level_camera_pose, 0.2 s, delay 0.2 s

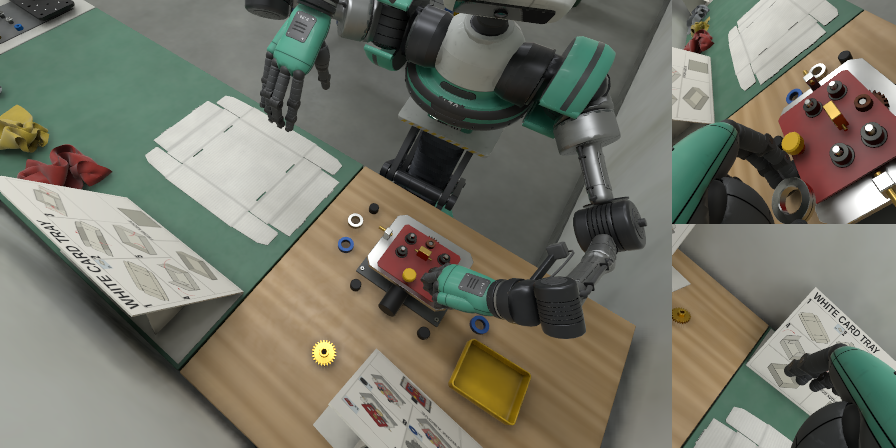R -39 407 464, 0 100 0, -54 0 -84, 96, tips 15 -12 123, 21 106 124, 4 106 125, -13 107 122, -28 104 102. L 229 628 198, 0 100 1, 81 0 -59, 33, tips 15 -22 124, 24 -70 125, 6 -70 125, -10 -41 57, -21 -41 51. Base. Camera 766, 2 87 49, 100 -3 0
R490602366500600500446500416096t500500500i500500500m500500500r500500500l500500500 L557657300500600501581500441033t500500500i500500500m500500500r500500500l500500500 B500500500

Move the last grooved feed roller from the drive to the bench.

L552661281501600500595499467019t501489498i499506499m500505498r500498500
